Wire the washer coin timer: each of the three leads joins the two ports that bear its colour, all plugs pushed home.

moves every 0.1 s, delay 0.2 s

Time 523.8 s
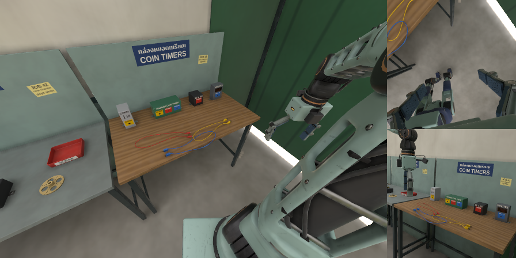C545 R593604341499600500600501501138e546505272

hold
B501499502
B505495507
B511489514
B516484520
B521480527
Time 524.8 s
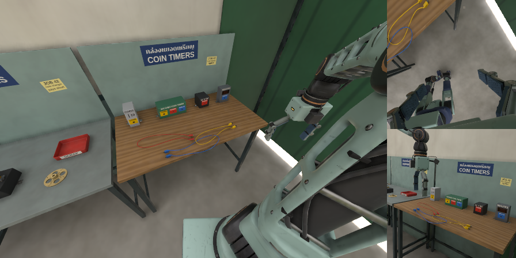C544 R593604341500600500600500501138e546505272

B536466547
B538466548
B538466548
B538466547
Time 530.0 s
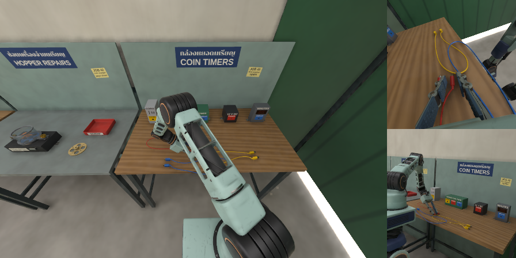C545 R505673368577564493491500400030e487559330

hold
R499502501500500501490
R498500501500500501490
R498500501500500501490
hold
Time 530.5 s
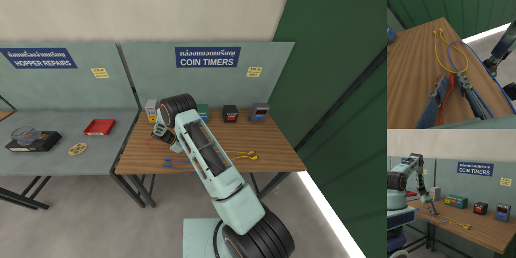C544 R505673368577563492490500400030e487561331

R499500500
hold
R500500500500500500475
hold
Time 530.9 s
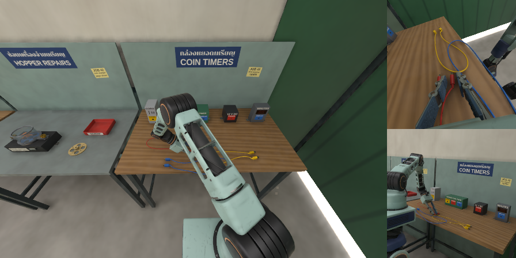C545 R504673369576564493491500400025e487560331

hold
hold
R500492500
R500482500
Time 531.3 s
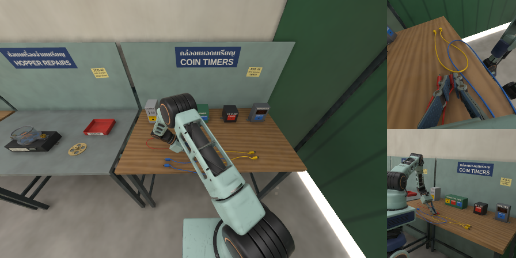C545 R504673368576564493491500400012e487560331

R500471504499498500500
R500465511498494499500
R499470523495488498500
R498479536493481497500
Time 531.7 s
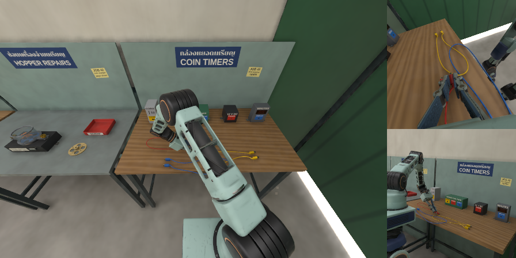C545 R504666369576564493492499400012e488555329

R498486547492475497500e503502503
R498490550493471497500e505499503
R498492550495468499500
R497494546498468501500
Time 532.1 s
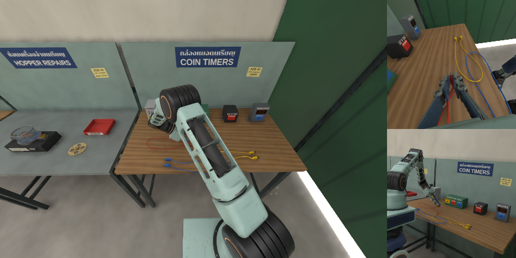C545 R504656383578562508518490402011e490552328

R497494542499467502500
R497494539500467503500
R497495537501467504500
R497495535502467505500
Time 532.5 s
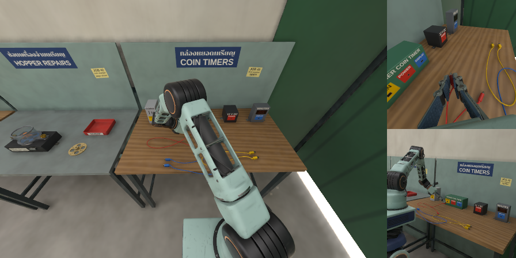C545 R503653404567563539560485422011e493546327

R496495534502467506500e524479494
R496495532502467506500e528484499
R497497529502469506500e536490505
R497499524501473506500e549496512
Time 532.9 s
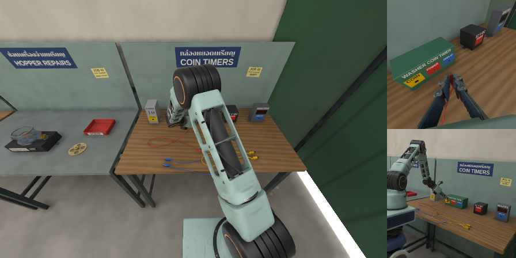C544 R501650420537565567591491459011e501537324

R498499517501481505500
R499498511501488503500
R499499504501494502500
R500500501
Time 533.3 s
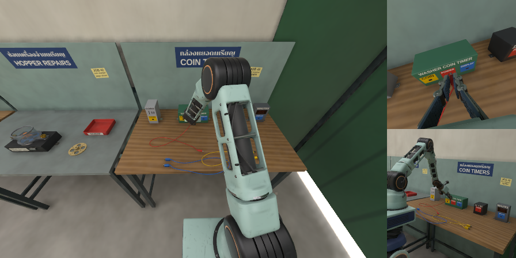C545 R500649431502565576600499498011e520535327

hold
hold
R499508501
R499516503e508513511
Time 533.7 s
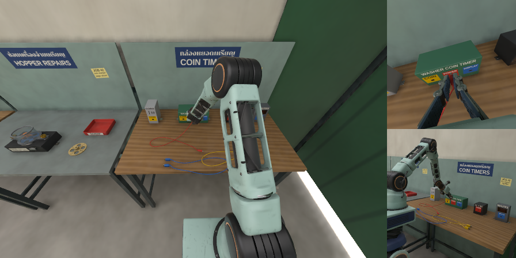C545 R500649432499564577600500501011e523535328

R498525504499500500500e510519516
R498529505e506522517
R497526507e502522515
R498521508500499501500e500519512
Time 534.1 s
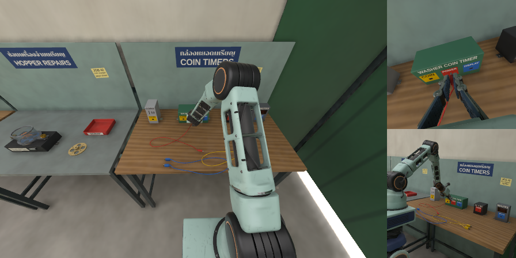C545 R499657433499565576600500501011e525542334

R499511508e499511507
R500504507e499506503
R500500507e498503501
R500499507e498502501
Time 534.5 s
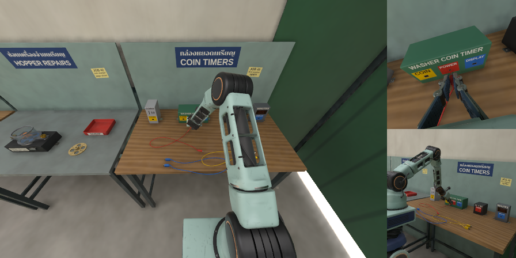C545 R499664436498565576600501502011e525548337

R500499507e498503502
R500500506e499503502
Re499502501
R500499504
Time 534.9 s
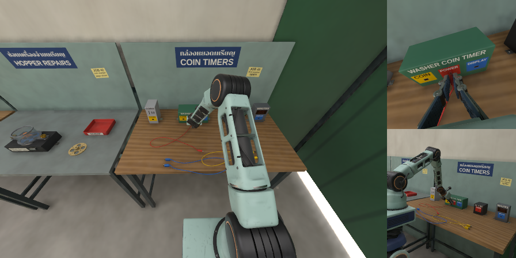C545 R499664439498565576600501502011e524549338

hold
hold
R500499507
R500499510
R500499511
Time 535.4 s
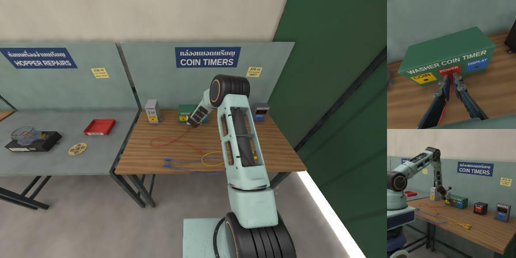C544 R499664440498565576600501502011e524549338

hold
hold
R500498512
R500498514
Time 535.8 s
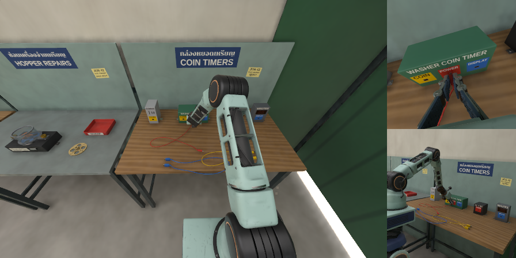C544 R498664440498566575600501502011e523549339

hold
R500497514
hold
hold
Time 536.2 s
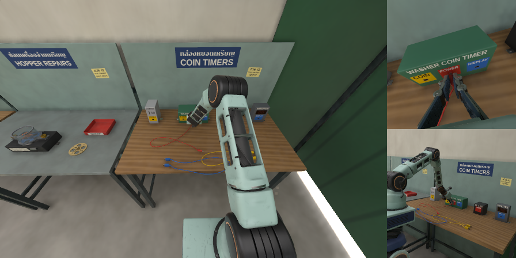C544 R498665440498567574600501502011e522549339

R500497516
R500496517
R500496517
hold
hold
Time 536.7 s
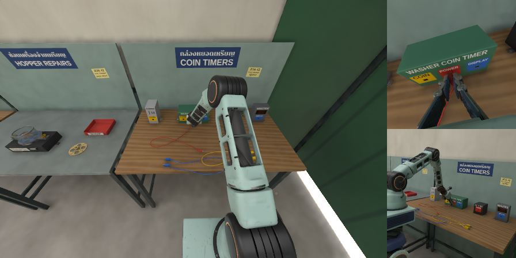C544 R498665441498568574600501502011e522549339

R500496512
R500497506
R501498498
R502499490
R508502477
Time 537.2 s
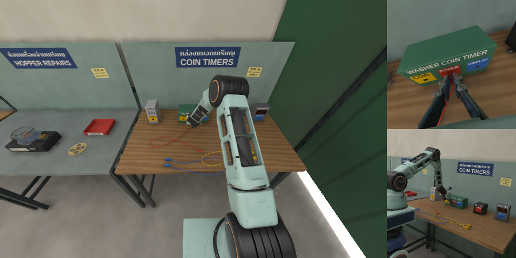C545 R498665439498566575600501502011e523549338

R514505467e525492496
R519506463e535494496
R520506463e538496496
R516508469e533502498
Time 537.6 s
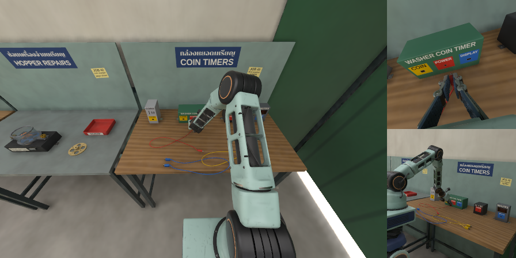C545 R503666429498565576600501502011e531547337

R511512477e526508501
R506513488e516510504
R503511496e507510505
R500507500e501506503
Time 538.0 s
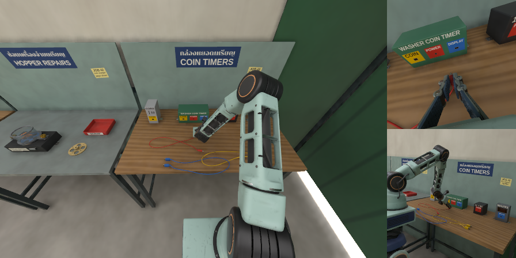C545 R509670416498565576600501502011e546549337

R500503500e499502501
Re499500500
hold
R500500500499500500516
hold
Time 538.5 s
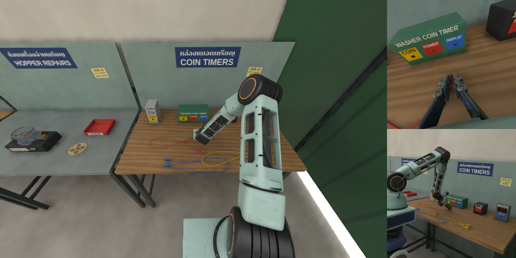C545 R509672416498565576600501502011e546550338

hold
hold
hold
hold
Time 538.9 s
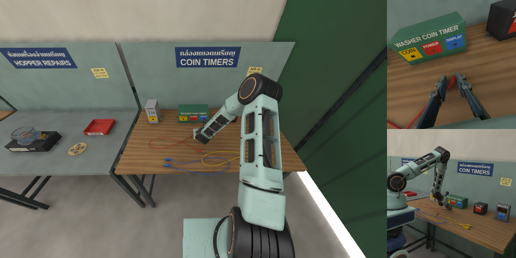C545 R509672416498565576600501502027e546550337

R499500500500504500500
R499500500500508500500
R499500500500514499500
R499500501500521500500
R498501500500525500500
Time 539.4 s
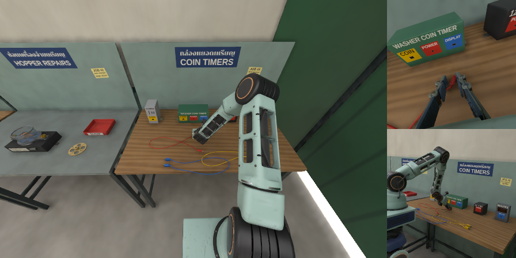C545 R509672416502565576600501496027e543550338

R498501499500527499500
R498500499500525499500
R498501499500521500500
R499503499500514500500
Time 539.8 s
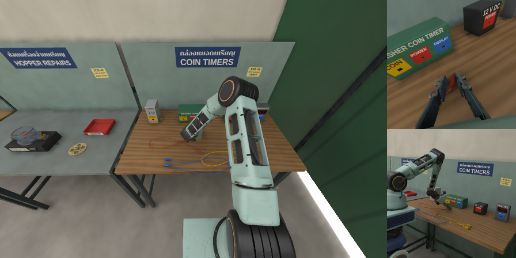C545 R509672417529565570592500462027e530553341

R499505499500506500500
R500504500500502500500
hold
hold
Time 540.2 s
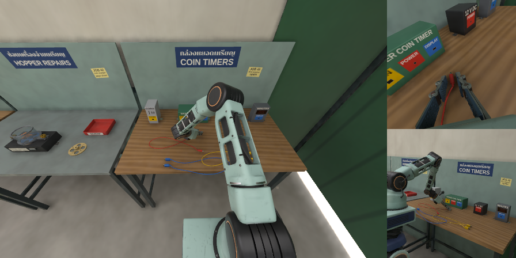C545 R508673416543565562582500443027e523558342

R501500501500500500490
R501500502500500500490
R501500502500500500474
hold
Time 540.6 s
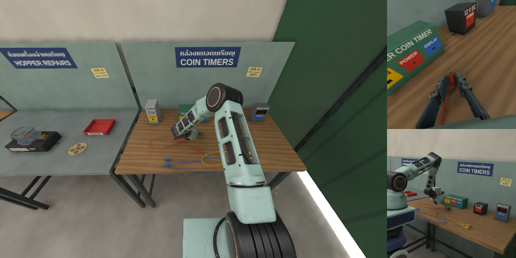C545 R508674416544565562582500442022e523559343

hold
R500493500
R500485500
R499473502500498500500
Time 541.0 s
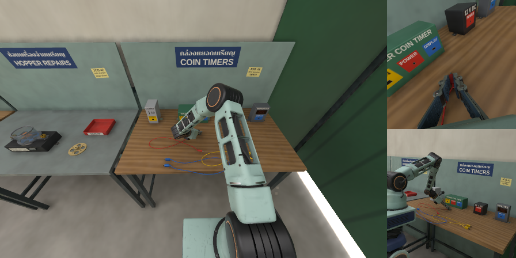C545 R508674417544565562582500442012e523559343

R498466504500495500500e511475489
R495466508500489500500
R492472514500483500500
R489477519500477499500
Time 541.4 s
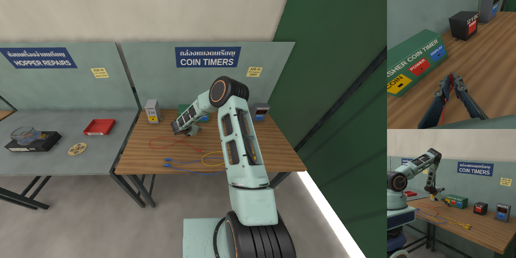C545 R508663417541565563584500445011e526551339

R487482521501473499500
R487486521501473500500
R489488518500477500500
R492491513500484500500
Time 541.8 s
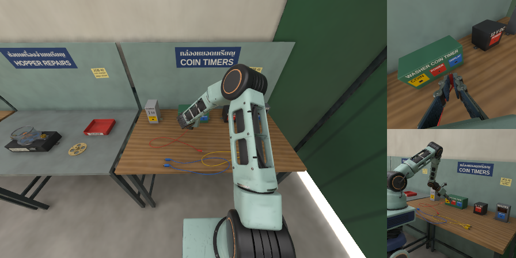C545 R503653425519565574597499475011e533542334

R495495508500490500500
R498497504
hold
hold
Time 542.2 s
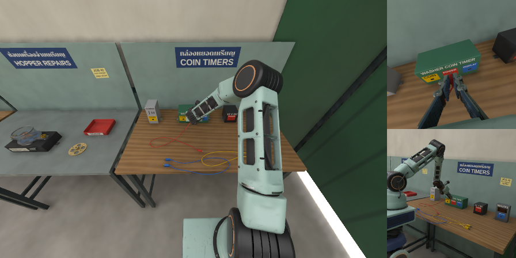C545 R499649431500565576600499500011e539540332

hold
R499508501
R499516503500499501500
R499525505
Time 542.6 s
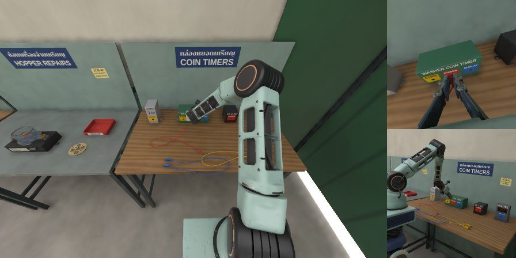C544 R499650431499565576600500501011e540540333

R499529507500500501500
R499527509
R499522509
R499511508499500500500
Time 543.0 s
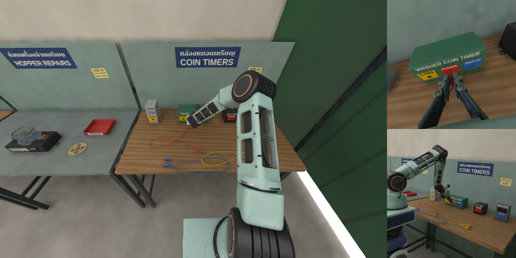C545 R499660434498565576600501502011e541548337

R499503507
R499500507
R501500507
R501500507
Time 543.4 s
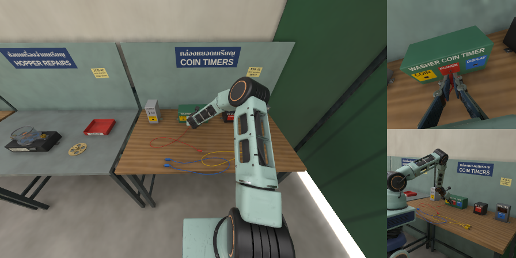C545 R498664437498566575600501502011e540553340

R500499507
hold
hold
hold
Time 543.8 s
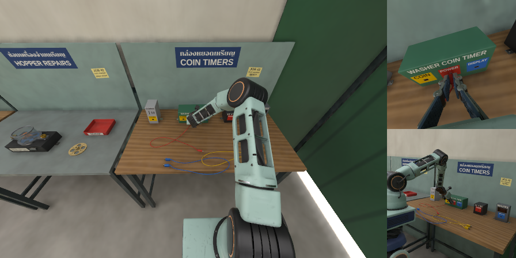C544 R498664440498566575600501502011e539554341

R500499507
R500499510
R500499510
R500499508502500500500
hold
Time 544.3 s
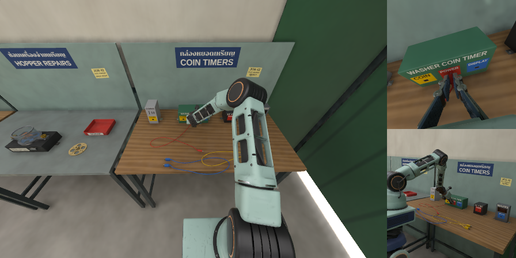C544 R498664441498567575600501502011e539555341

R500499506
hold
R500499508
R500499509
R500499507
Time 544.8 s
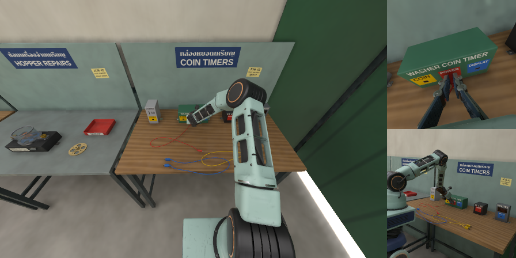C544 R498664441498566575600501502011e539555342

R500500504
R500500502
R500500499
hold
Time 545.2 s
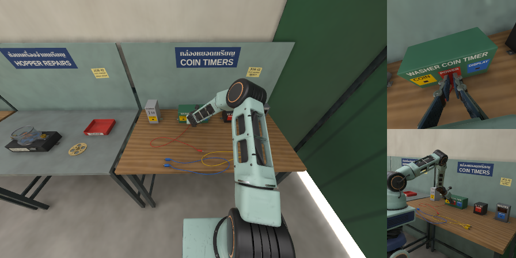C544 R498664441498566575600501502011e539555341

hold
R500500499500500500515
hold
hold
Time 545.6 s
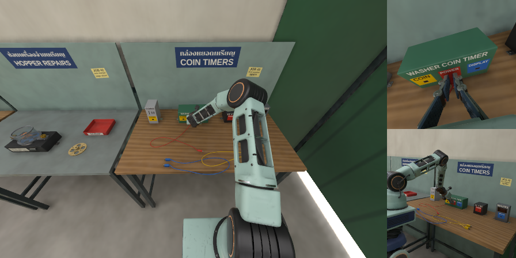C545 R498664441498565576600501502011e540555341

hold
hold
hold
R500494495500500500505
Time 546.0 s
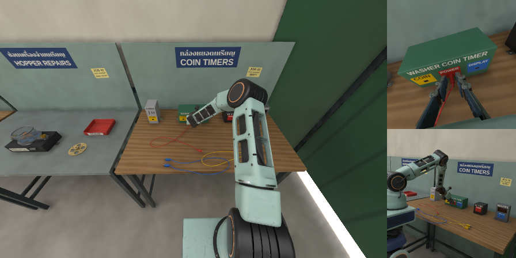C545 R498664440498565576600501502026e540555341

R500487489
R501480481499502500500
R501477474498506500500
R502481470496514499500
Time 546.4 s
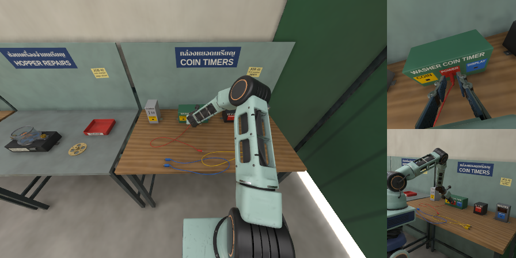C545 R498661437498565576600501501031e540552340

R503487468493522499500
R504490465492528498500
R504490462491531498500
R504490461491532498500
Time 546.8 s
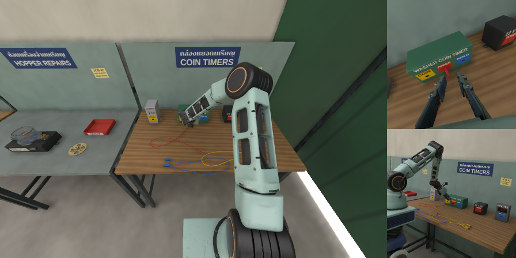C545 R500653424517570569597499477031e534541333

R505492460491532498500
R504496461493532498500
R504499461496533497500
R504504463499533496500
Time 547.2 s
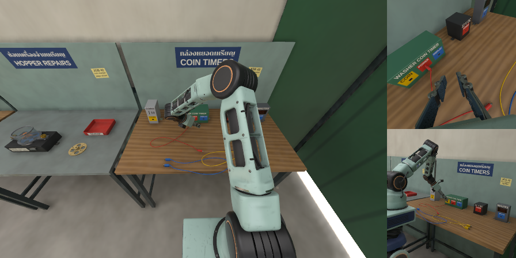C545 R502649405548577542573491432031e522540332

R504507465502532495500
R505511467504532494500e480524510
R505513469506531494500e483526511
R505515473507528494500
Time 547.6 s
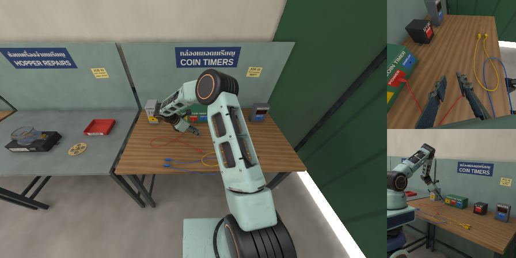C545 R504650392566573518538489408031e514545334

R504515476507525494500
R503511483506518495500
R502507490504510496500
R501503495502505498500
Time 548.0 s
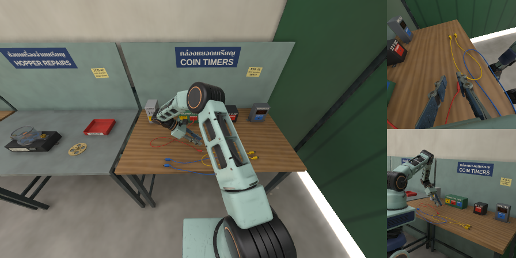C545 R506656380575566497498497400031e507555338

hold
hold
hold
R500509500
R500518499
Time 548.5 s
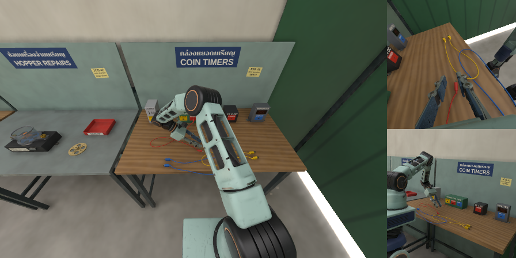C545 R506658378576564493491500400031e505558338

R500529499499500500500
R500534499e498524508
R501529499
R501517500
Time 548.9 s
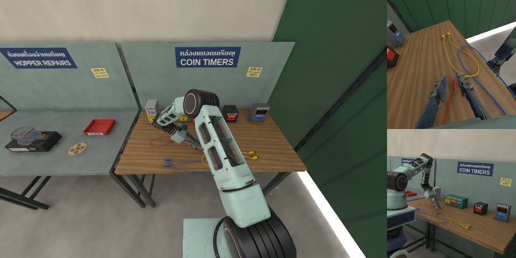C545 R506665378576564493491500400031e504563340

R500507500
hold
hold
R499501500500500501490
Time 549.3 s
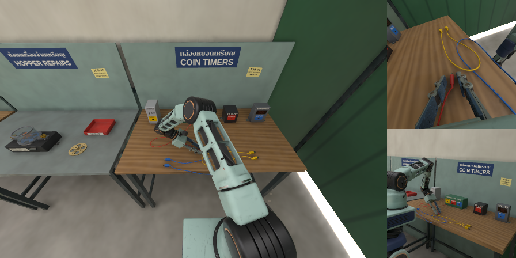C544 R506674378577564493491500400031e503569342

R499500500500500501490
R500500500500500501490
R500500500500500500478
hold
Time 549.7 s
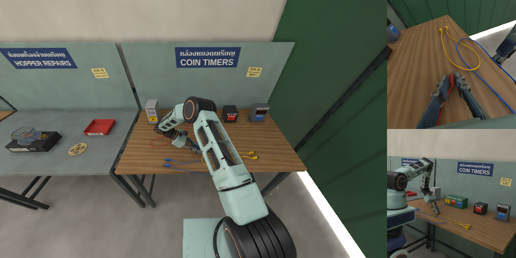C545 R506674378576564493491500400021e503569342

R500500500
hold
hold
hold
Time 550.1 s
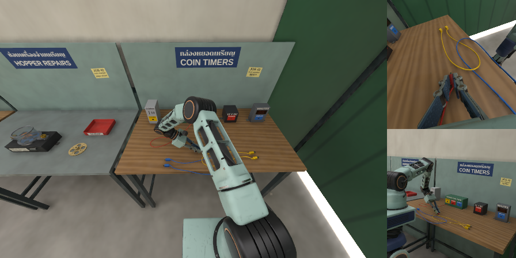C545 R506674378576564493491500400011e503569342

hold
R500492500
R500483500
R501468500500499501500
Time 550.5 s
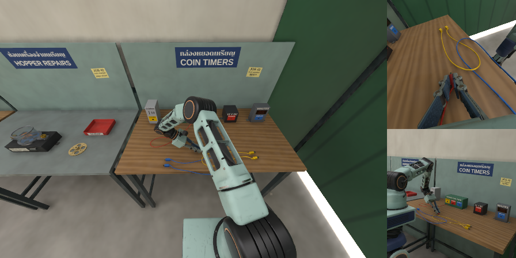C545 R506673378576564493491500400011e503569342

R503456502499498502500e514466491
R509454506498495505500e524460489
R516460510496490509500e533457486
R524473515494485514500e544458484
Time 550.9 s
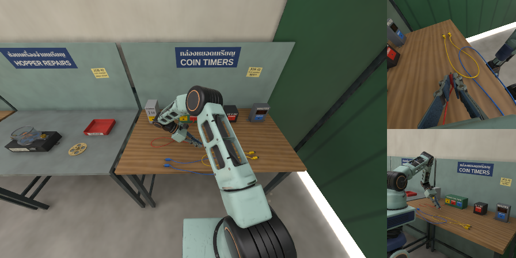C545 R508656379573568496496498400011e510554338

R530484518493481518500e553462483
R532491520493479520500
R533494521493478521500
R535496524494476519500
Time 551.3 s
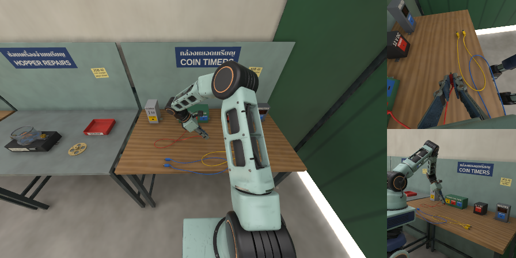C545 R518648385557582505520492402011e525540332

R538497527497474515500e554491482
R541498530501472511500e551497483
R543499533505470506500e545500483
R542500534509470502500
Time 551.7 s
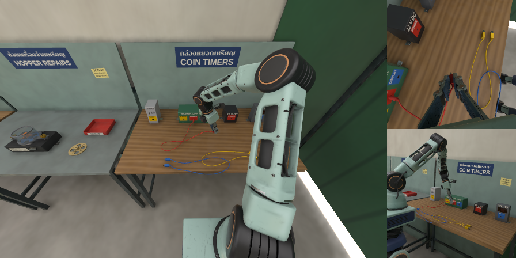C545 R534646396530594515556495417011e549532324

R542502536512470498500
R540503535515473496500
R537504533516475494500
R533503529516477493500e517505494
